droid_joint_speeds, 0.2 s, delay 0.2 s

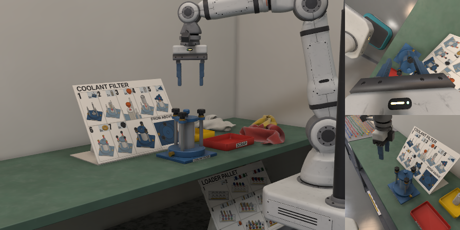R joints -36 4 95 1 82 85, 411 255 282, -1 1 -100, 76 65 -1, 60. Torso joints 415. Camera -603 1277 401, 72 -67 -16, -68 -73 -1

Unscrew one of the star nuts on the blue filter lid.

[0.11, 0.13, 0.12, 0.00, -0.25, 1.11, 0.58, 0.000]
